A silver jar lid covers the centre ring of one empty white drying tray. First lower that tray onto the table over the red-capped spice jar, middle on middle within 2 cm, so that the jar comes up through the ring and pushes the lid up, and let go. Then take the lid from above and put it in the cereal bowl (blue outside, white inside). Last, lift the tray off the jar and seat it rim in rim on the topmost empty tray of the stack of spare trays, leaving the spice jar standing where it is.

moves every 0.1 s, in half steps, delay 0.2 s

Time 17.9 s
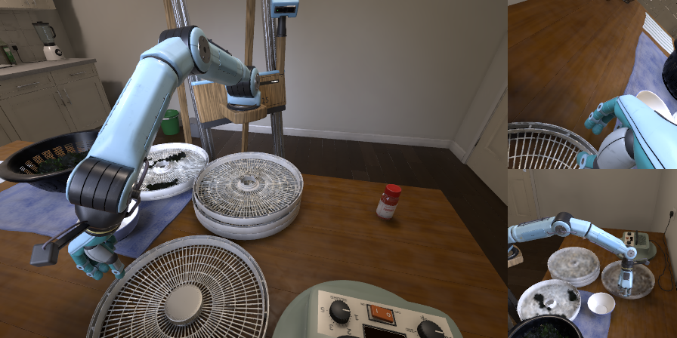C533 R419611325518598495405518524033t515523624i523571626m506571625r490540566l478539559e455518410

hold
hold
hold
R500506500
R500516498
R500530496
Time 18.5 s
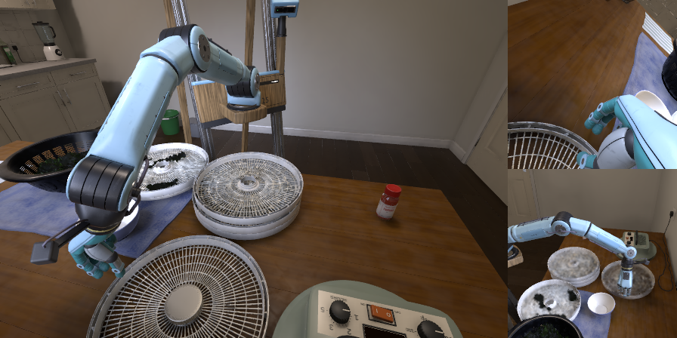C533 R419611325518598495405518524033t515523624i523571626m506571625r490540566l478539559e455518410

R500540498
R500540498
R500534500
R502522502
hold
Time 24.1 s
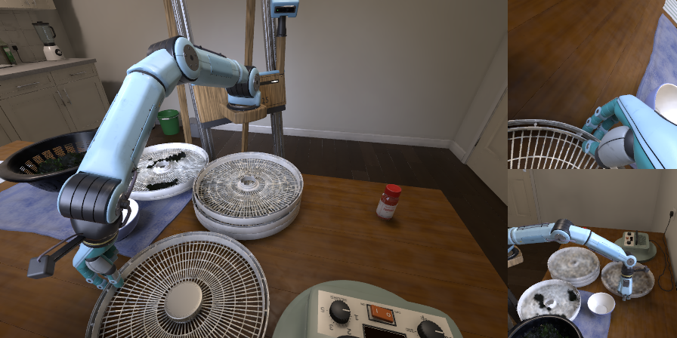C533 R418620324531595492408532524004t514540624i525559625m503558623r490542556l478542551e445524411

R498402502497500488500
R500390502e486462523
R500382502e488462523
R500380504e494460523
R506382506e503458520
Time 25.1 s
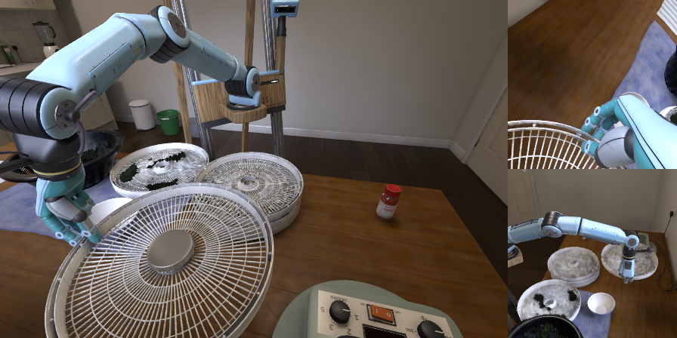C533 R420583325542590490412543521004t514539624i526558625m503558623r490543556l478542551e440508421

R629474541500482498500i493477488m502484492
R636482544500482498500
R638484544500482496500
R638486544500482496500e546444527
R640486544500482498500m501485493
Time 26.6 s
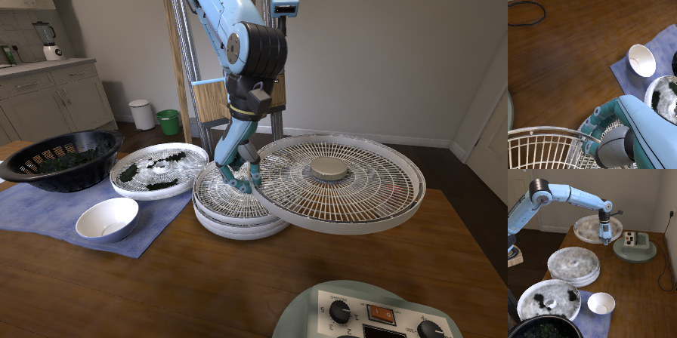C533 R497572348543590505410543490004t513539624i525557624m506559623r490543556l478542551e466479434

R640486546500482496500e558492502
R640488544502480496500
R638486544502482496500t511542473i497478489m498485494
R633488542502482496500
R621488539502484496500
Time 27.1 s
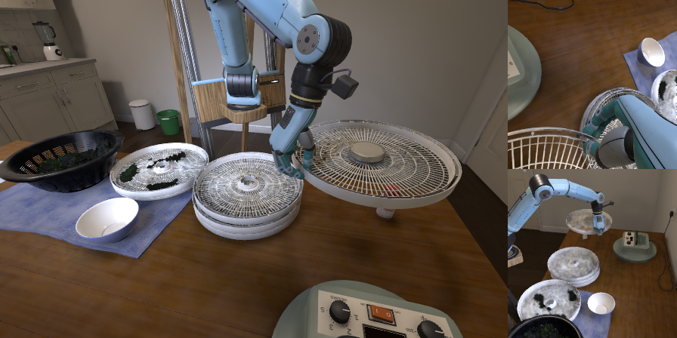C533 R524570357542590510412543479004t512540624i522558625m507560623r490543556l478542551e477477435

R603490532500486496500i494477488
R578490526500490496500
R555492518500492498500
R533494512
R515496507502498498500
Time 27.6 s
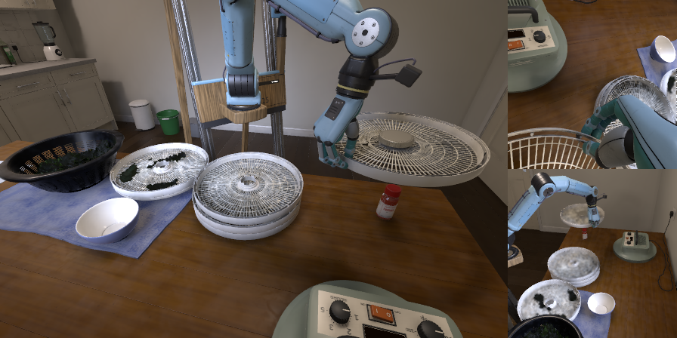C533 R547569363541590515415544470004t512539624i524557624m506560624r490543556l478542551e487478433

hold
Rt512543473i495477489
hold
hold
R500496502
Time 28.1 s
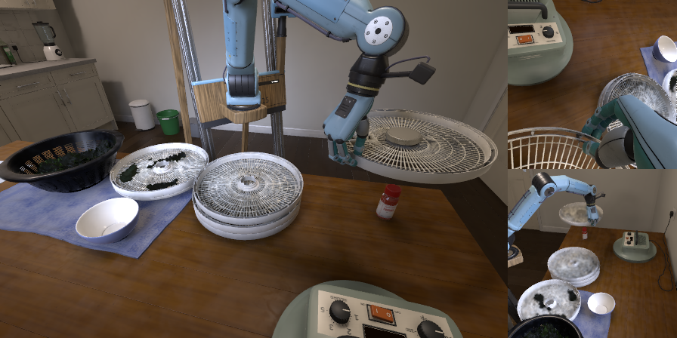C533 R551568365541590516416544468004t513539624i524557625m506560624r490543556l478542551e489478433

R500498502
R500504500
R502516498500500500500
R503534492498500500500
R507554487496500500500
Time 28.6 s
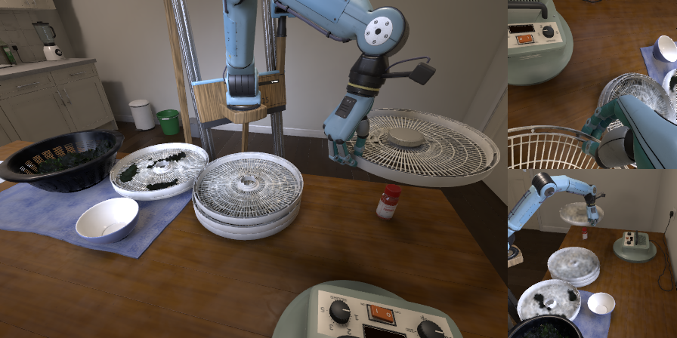C533 R551569365541590516416544468004t514539624i524558625m506559624r490543556l478542551e489479433

R509574481496500502500
R510588479496500502500
R510588479496500502500
R507580485496500502500
R503562492
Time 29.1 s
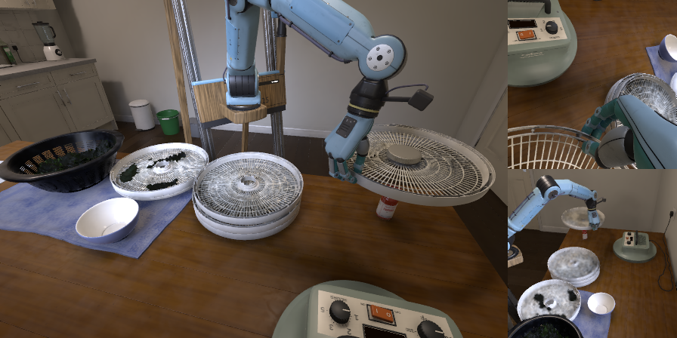C533 R552580362539591514415542468004t514539624i524558625m506559624r490543556l478542551e492484428

R502544498
R500526500
hold
Rt512543472i495476488
hold
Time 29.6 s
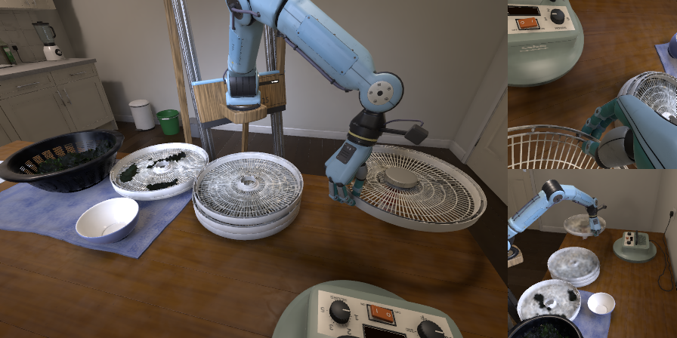C533 R553593359537592512414539467004t514539624i524558625m506559624r490543556l478542551e495490423

hold
hold
hold
R498496506500500496500i497476488m500488495
R497498510498500496500
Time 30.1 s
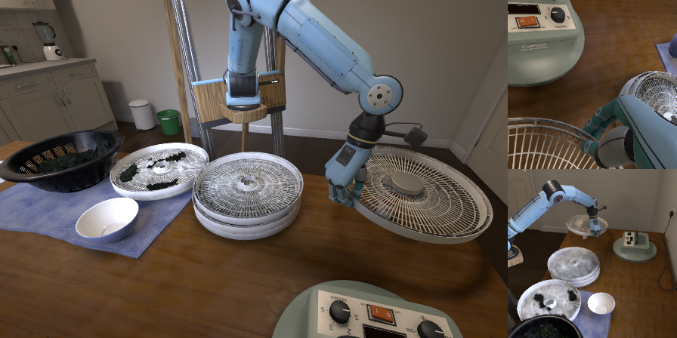C533 R553594359537592512414539467004t516539624i522559625m506558623r490543556l478542551e495490422

R493502515494500494500
R491504517494500494500t506543472i497474488m499490496
R491504517494500494500
R493502515494500494500
R495500510
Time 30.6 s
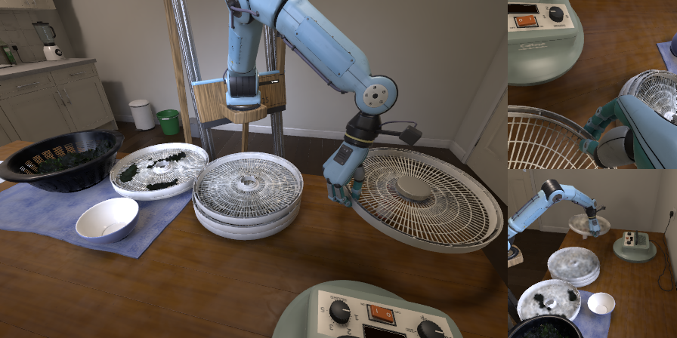C533 R553594361538592510415539466004t518539624i522560625m507557623r490543556l478542551e494489424

hold
hold
Rt505543472i498475488
hold
hold
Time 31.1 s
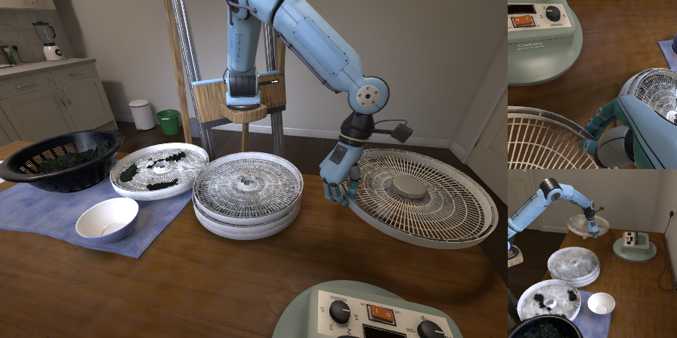C533 R552595362540591507415540465004t518539624i522560625m507558623r490543556l478542551e493487425

R499496508
R497494514498500496500e505486514
R496492524494500496500e504476522
R492492533492500497500t505542473
R489492537490500499500
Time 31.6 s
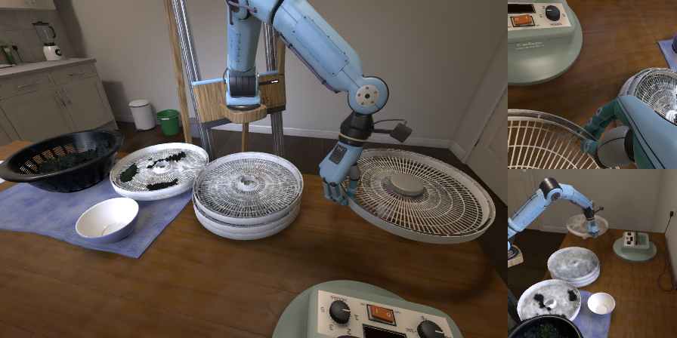C533 R552595363540591507415540464004t516540624i522560625m507558624r490543556l478542551e494485427

R489492539492500499500
R493492535492500497500
R494492527
R495494518
Rt507542473m499487494
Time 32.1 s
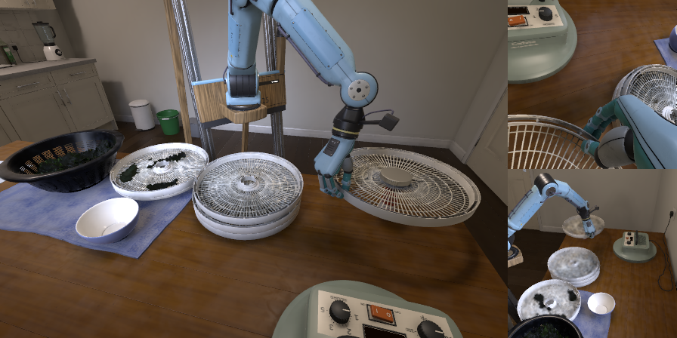C533 R550594369540592501415538462004t515540624i522560625m507559624r490543556l478542551e494480431

hold
hold
hold
hold
Rt511542474i498478490m498484494
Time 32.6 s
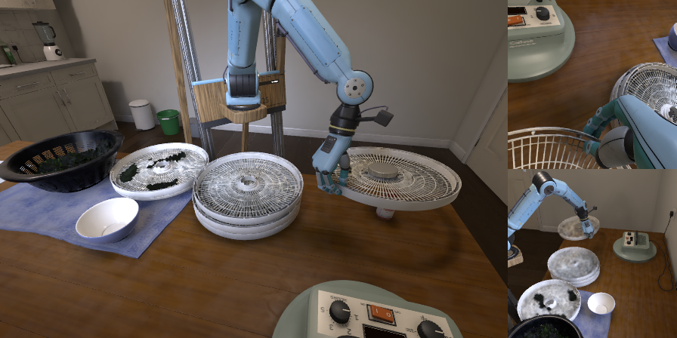C533 R550594371541591500416538462004t512540624i522558625m507561624r490543556l478542551e493478433

R498498502
hold
Rt515542474i501480491m499482493
hold
hold
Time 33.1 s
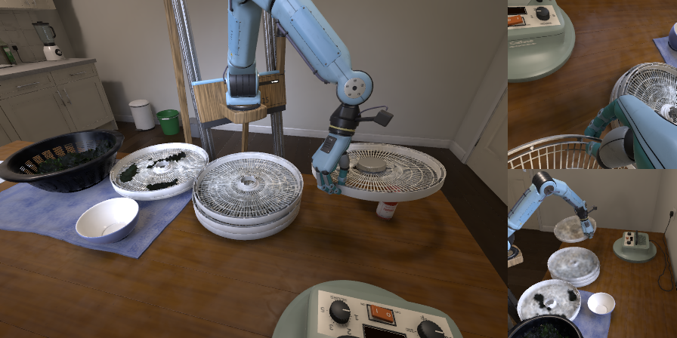C533 R549594371541591500416538462004t508540623i519557624m507562624r490543556l478542551e493478433

R492486501502500500500
R484474497506498502500t516542473
R469452490510498501500
R455432485514498503500
R436412477516498505500
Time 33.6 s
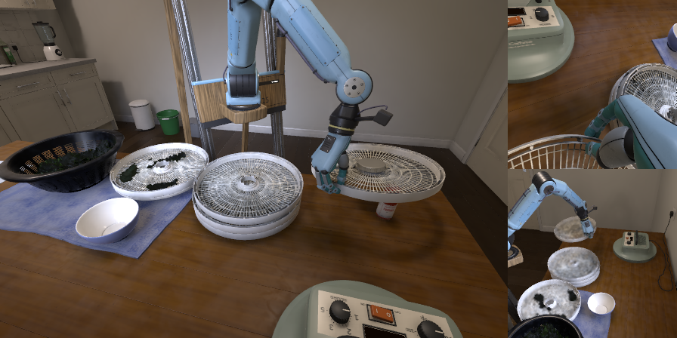C533 R548593371540592500415537462004t508540623i518557624m508561624r490543556l478542551e493478434

R418404472518500505500t517543473m497483493
R399410465518504503500
R385422462516508503500
R373444459512514501500
R365466458508516499500
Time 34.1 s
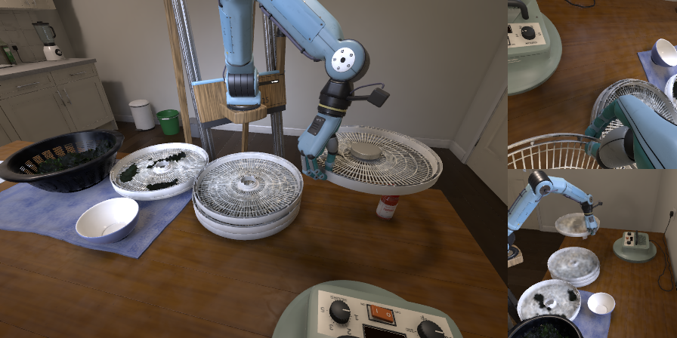C533 R536578366537592510414538465005t509540623i518558624m506561624r490543556l478542551e484475437

R360482456504520500500i503477490m500486494
R358492456502522498500
R358496456500522498500t501541473i503474488m501491496
R358496454498522498500t493535476i503472486m501495497
R358496454498522500500t489531479i502470485m500499500
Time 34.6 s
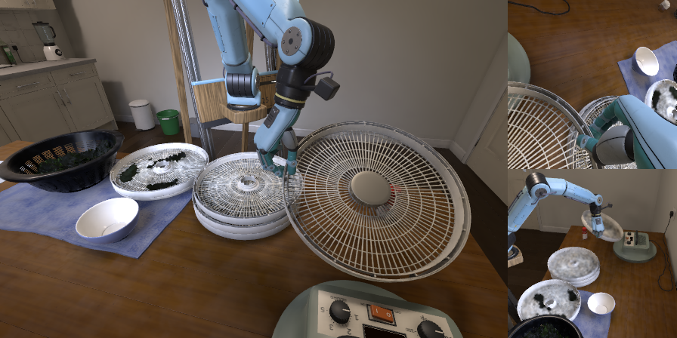C533 R510571357537592511411538477000t528545622i516561625m505553622r490543556l478542551e472474438

R358496454498524500500t485530480i499473488
R358498456498524500500t483529481m499494495
R358496456498522498500e457524487
R358496456498522498500t480530481i497474488m500495496e457526485
R360496456498522498500t479530481i497474489m501500501e456532481
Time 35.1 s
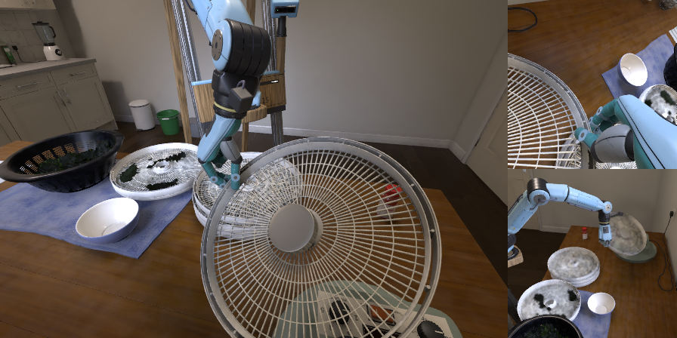C533 R482571348538592505408538491000t534549620i522563626m505547619r490543556l478542551e462478436

R358498456498522500500t480533479i496475489m501499500e452540477
R358504456498522500500i498472487m501494496e450548474
R360510452496520500500t483531480i503471486m500495497
R364518452496518500500t490529481i502474489
R366532452496516500500
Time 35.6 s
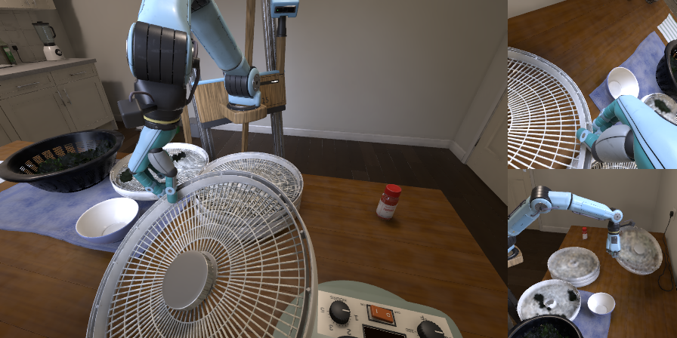C533 R454572338538592500408538505000t532551619i517562625m506546617r490543556l478542551e453485432

R370542451498514500500
R374552449496512500500
R382560451496510498500t487531480m500500501
R394562454496508498500
R409558461498506500500
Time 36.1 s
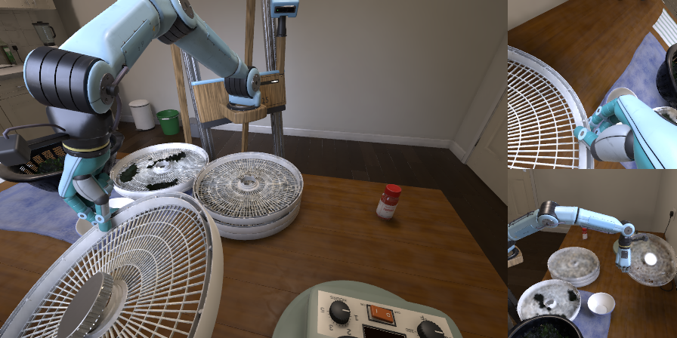C533 R428579328538592496409538514000t536550620i523563626m505543616r490543556l478542551e444501423

R430546469498504500500
R452532477496504500500
R471516488
hold
hold
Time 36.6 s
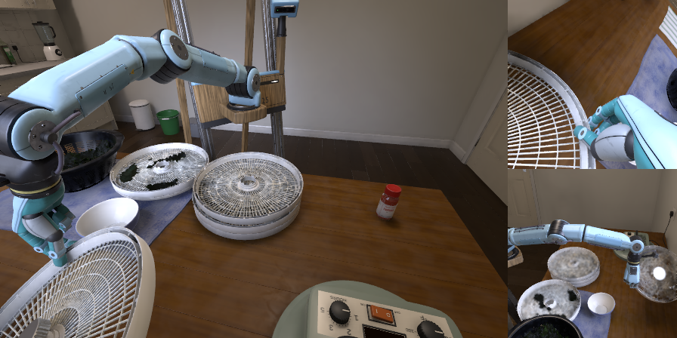C533 R411590320538592494409538518000t536550620i523564626m505543617r490543556l478542551e440523414

hold
hold
R500498502498498502500
R502500502496496504500
R502504504495492508500
R502506506493488511500
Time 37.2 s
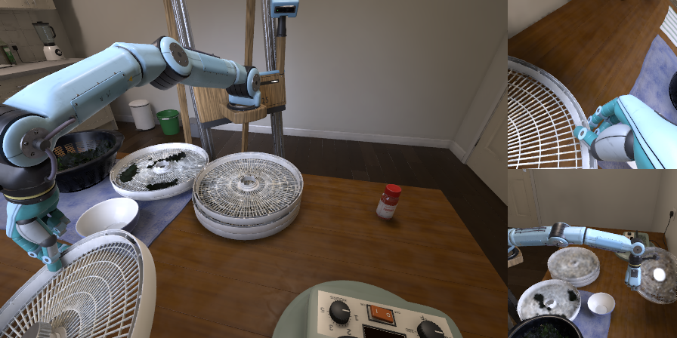C533 R409591319537592493409538518000t536550620i523564626m505543617r490543556l478542551e440525413

R505512510491482515500
R505514510489478519500
R507518512488474521500
R507518512486472523500
R507520514484472523500e512438525
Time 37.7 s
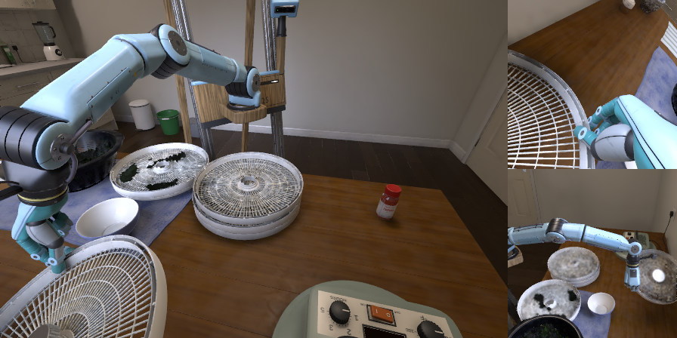C533 R409594320529596493405529507000t536550620i523564626m505543617r490543556l478542551e439515417

R505520516484472521500
R507520516484470521500
R505520516483470519500
R507522514483468517500
R505524512483468513500
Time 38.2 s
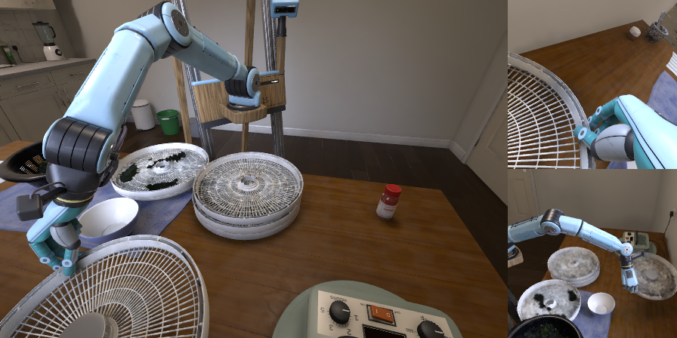C533 R410599322516598489402515488000t536550620i523564626m505543617r490543556l478542551e441506421

R505526512485466511500
R503530510488466507500
R501530510490466505500t487532479
R499534508492466501500
R499534508494466500500
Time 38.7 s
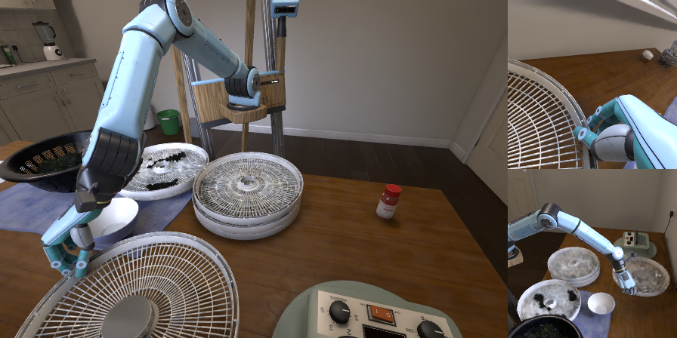C533 R410604323509598483406502466000t536549620i524564626m505543617r490543556l478542551e443501424

R499532508496466500500
R500530506496468500500
R498526506496472498500
R498520506496478498500
R498514506496484498500
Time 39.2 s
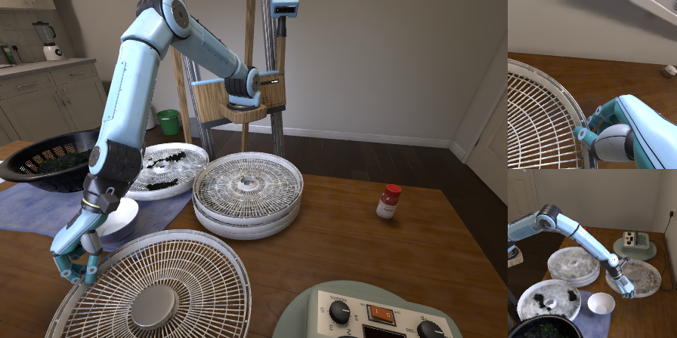C533 R410611324511598482417499445000t536549620i524564626m505543617r490543556l478542551e441501424

R500506504
R500502502498494498500
R500498502
hold
hold
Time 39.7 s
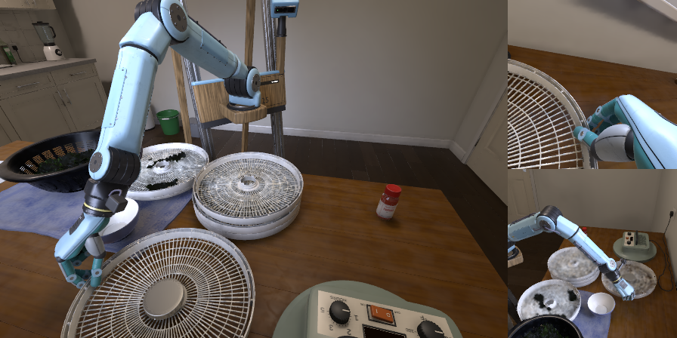C533 R410615325512598482423498436000t536549620i524564626m505543617r490543556l478542551e440503424

R500496504500500496500
Rt487533478
R500490504
R502482504
R502466506500502498500
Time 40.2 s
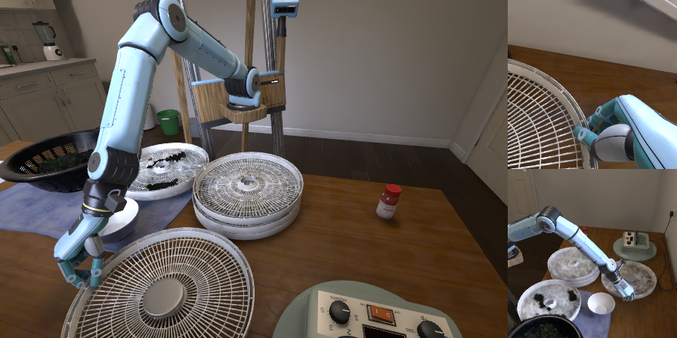C533 R409615325513598482423499436000t536549620i524564626m505543617r490543556l478542551e439503425

R503446508500504496500
R503426510500506496500
R503408514502506494500
R507396516502508494500
R512390521501508492500
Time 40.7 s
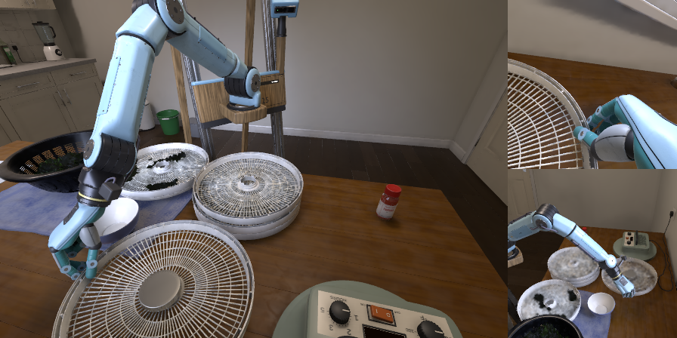C533 R409607326513598482422499437000t536549620i524564626m505543617r490543556l478542551e438499428

R526394526501510492500
R539406535502510494500
R560424546500510494500e549430540
R578444556500512496500e569428535
R595464565500514496500e581430532
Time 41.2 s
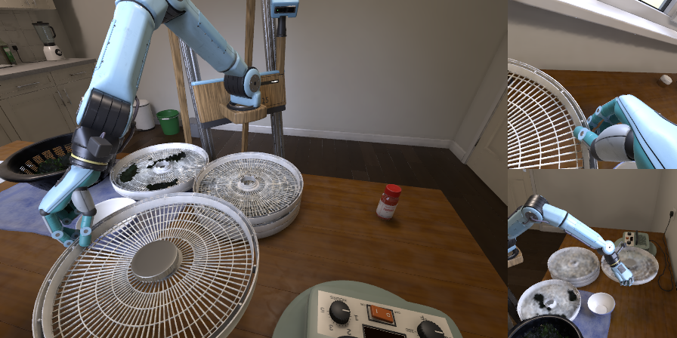C533 R414588330515597483418503442000t536549620i524564626m505543617r490543556l478542551e437488438

R605480570500514498500e580438530
R612490574500514498500e580444530
R614494576500514498500e578450530
R616494576500514498500e574454531
R616496576500514498500t487533477i496471488m500500501e570460531
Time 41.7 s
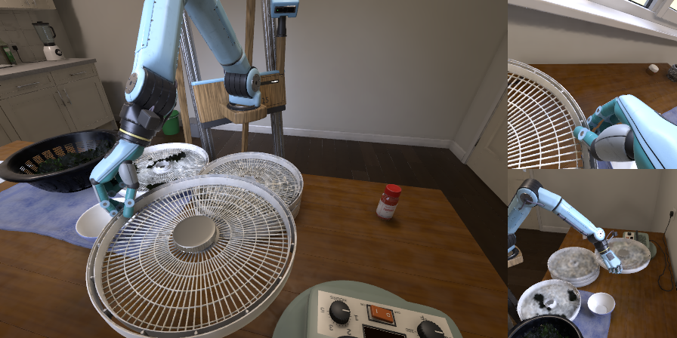C533 R433582342514597481413503450000t536549620i524564626m505543617r490543556l478542551e452475444

R616496576500514498500e566464531
R616496576500514498500e562468531
R616496576500514498500t490531478i501473488m500499498e559472532
R616496576500514498500e554476530
R614496576500514498500t489528480i502473489m500499499e552478528
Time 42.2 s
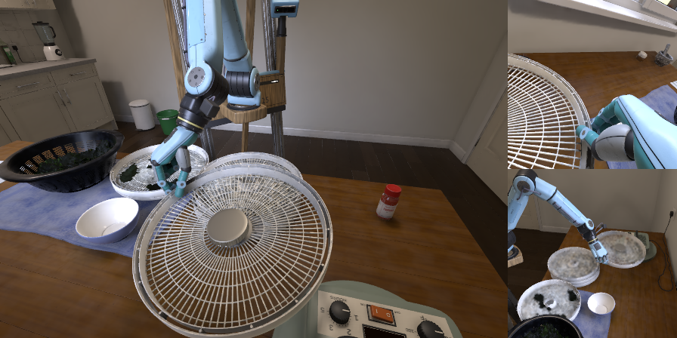C533 R455582356512597480409503459000t534553618i517563626m505543618r490543556l478542551e467467450

R614496576500514498500t488526482i501472488e550482526
R614496574498514498500e548484525
R610496572498514498500
R601496567498512498500
R587496558500510498500
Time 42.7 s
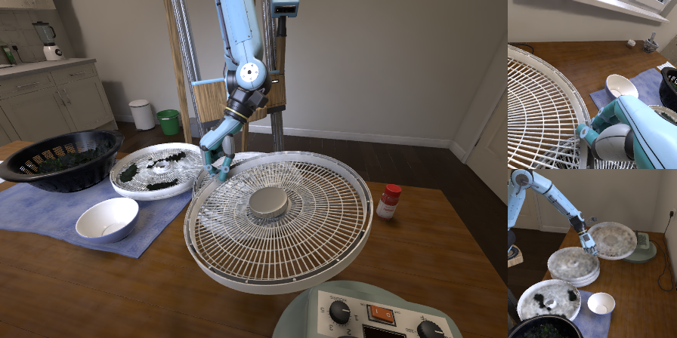C533 R478582371510597479405503468000t534554618i519563626m505542616r490543556l478542551e478462455

R570496547500508498500
R551496534
R532496522498504498500
R517498513
hold
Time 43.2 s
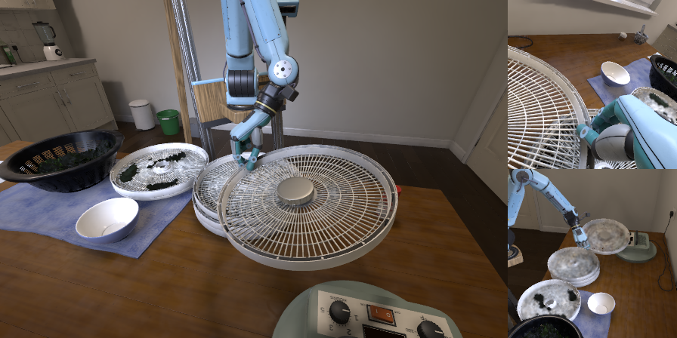C533 R493582380509597479404503474000t535554618i519563626m505542616r490543556l478542551e484461458

hold
R500496502
hold
hold
hold
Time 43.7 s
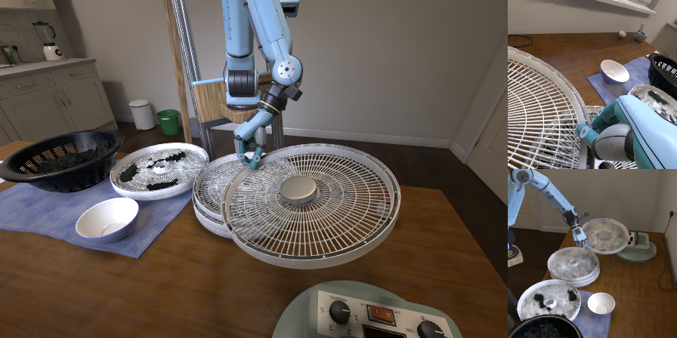C533 R494582381509597478403504475000t535554618i519563626m505542616r490543556l478542551e485461458

R492494499498498502500
R481494493496496504500
R463490485497494510500
R444488478497492514500
R423486468495488520500
R405484459496484522500
R392484450494482523500
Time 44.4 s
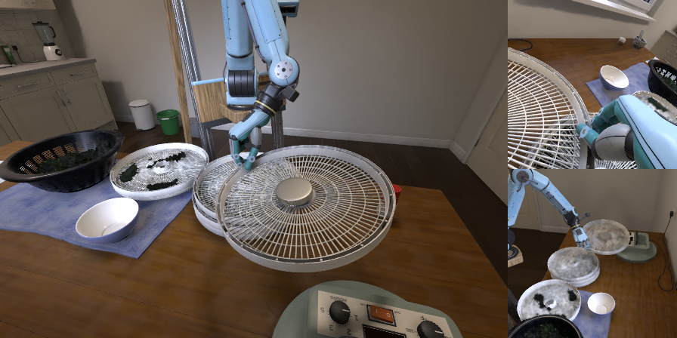C533 R490581379505597478404499472000t535554618i519563626m505542616r490543556l478542551e485461458

R383488440493480519500
R381494433495478512500
R380498425496476506500
R382502421496474502500e442520472
R382502419496474500500e438524471
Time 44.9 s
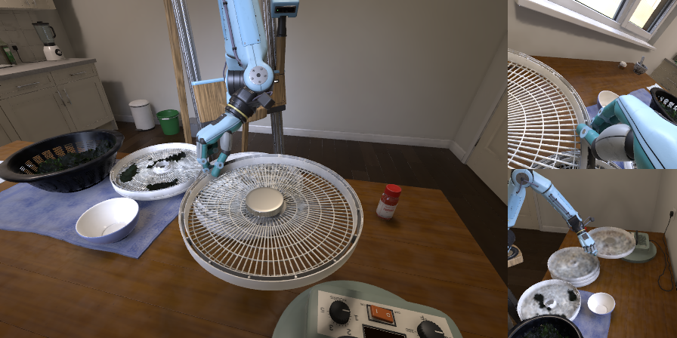C533 R469579369494597476409485461000t535554618i519563626m505542616r490543556l478542551e480462455

R382504419498474498500e434528469
R380502419498474498500
R380504419498474498500
R382502419496472498500
R382506419496474498500
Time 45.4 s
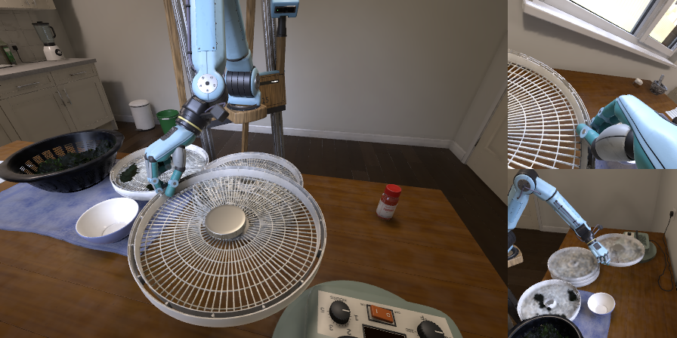C533 R446581352497597476418484445000t535554618i519563626m505542616r490543556l478542551e468467449

R386510420498474498500e431552457
R394524426498476498500e428560455
R409540433498478498500e424566453
R428562445496480496500e415574458
R445580456496484496500e405580463
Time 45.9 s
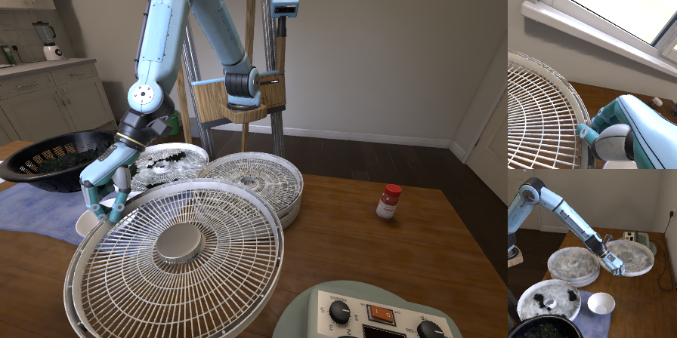C533 R423583336501597475429483432000t535554618i519563626m505542616r490543556l478542551e456476441

R461594467496488496500e400586471
R474600476498490498500e400588475
R483594481498492498500e410584483
R487584487498492498500e425576486
R491564491e443562490
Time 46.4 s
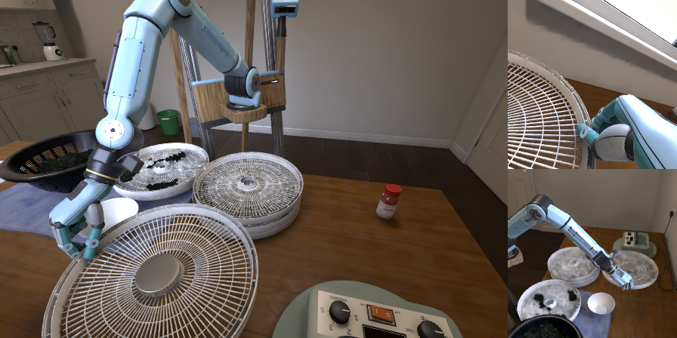C533 R412600327504597475437483424000t535554618i519563626m505542616r490543556l478542551e440491433

R494544494e459546493
R498524496e474528498
R498510500e486516499
Re492506501
hold
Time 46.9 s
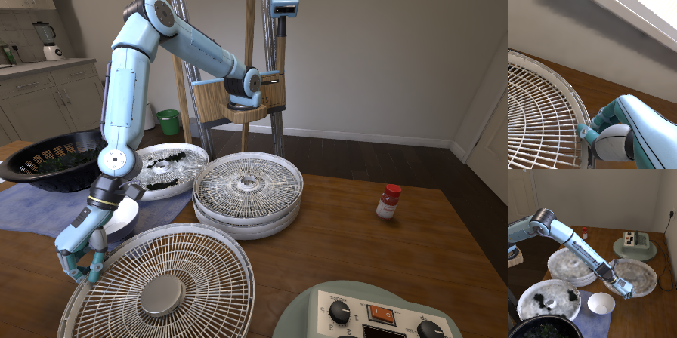C533 R410613325505597475440483422000t535554618i519563626m505542616r490543556l478542551e430502430

hold
R500496502500500496500
Rt487525483
hold
hold
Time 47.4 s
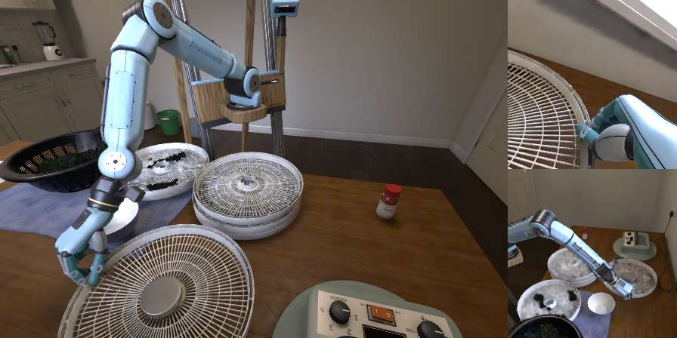C533 R410614325505597475439483422000t535554618i519563626m505542616r490543556l478542551e430503430

R502502502
R502510502
R500526504498500496500
R500536504
R498538504496500496500e460542503
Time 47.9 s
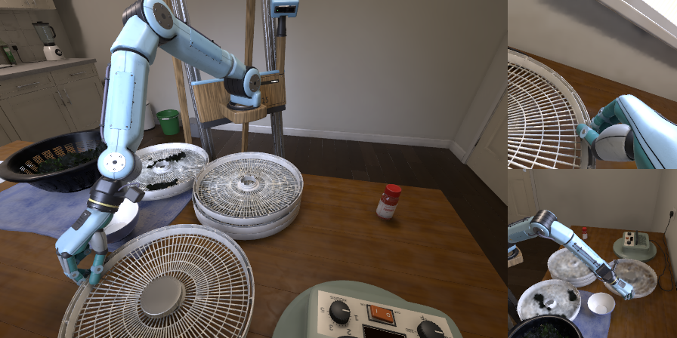C533 R410614325506597475439484422000t535554618i519563626m505542616r490543556l478542551e429504430

R500536502e464540503
R500528502e470534502
R500522502e480526499
Re486516501
R500506502500500500500t493520488i501476491
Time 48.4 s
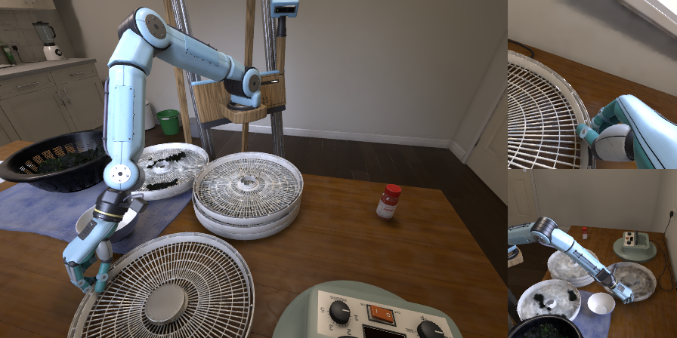C533 R410622325506596474439483422000t535554618i519563626m505542616r490543556l478542551e424510430

R502500500504508498500t496507497i501492498
R504496498508518497500t500499500i501500500
R504494496512532495500i501501500m500501500
R504492496516542495500t499501500e608478444
R504488494518546495500t498501500e600488448
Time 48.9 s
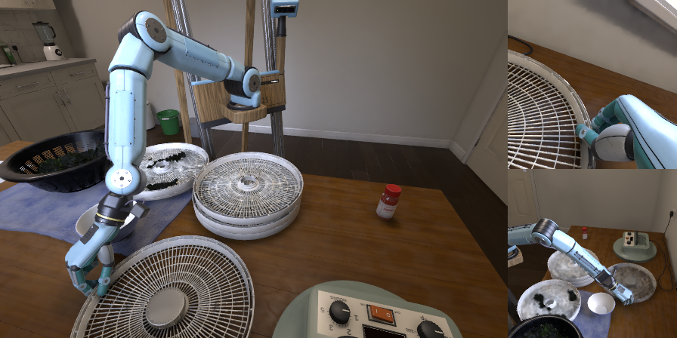C533 R410624325506597476437485424000t536553618i518564626m505542616r490543556l478542551e426511428

R503488492518548495500t498500500i500501500m500502501e571502461
R505488492518550493500t496494501i500505500m500507502r500500501l500500501
R506488494519550491500t489492503i501500500m500507503r500498502l500498502
R506490496519550491500t488488503i501502500m501510503r500498503
R506490496519548489500t484481503i501504499m501516505r500499504l500500503
